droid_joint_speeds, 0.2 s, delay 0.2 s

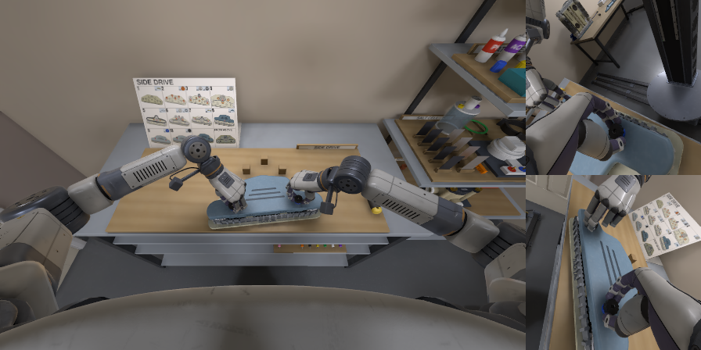R joints 35 51 -58 120 56 -57 0, 432 -118 104, -1 0 -100, 52 85 -1, 20, tips 14 27 124, 24 62 125, 6 64 125, -9 40 60, -21 40 54. L joints 50 41 -68 103 95 -77 -70, 408 99 104, 0 1 -100, 53 85 1, 20, tips 17 -28 125, 24 -63 126, 7 -64 125, -10 -40 59, -21 -40 54. Torso joints 753. Base. Head 0 54. Camera 123 0 675, 58 0 -81, 0 -100 0

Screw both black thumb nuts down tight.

[-0.29, -0.69, 0.07, 0.13, -1.39, -1.37, 1.61, 0.94, 0.000, 0.000, 0.000, 0.000, 0.000, 0.000, 0.000, 0.000, 0.000, 0.000, 0.000, 0.000, 0.000, 0.000, 0.000, 0.26, -0.49, -0.32, -0.35, -0.10, -0.90, -1.40, 0.94, 0.000, 0.000, 0.000, 0.000, 0.000, 0.000, 0.000, 0.000, 0.000, 0.000, 0.000, 0.000, -0.003, -0.006, -0.005, 0.000, 0.000, 0.000, 0.00, 0.00, 0.00]
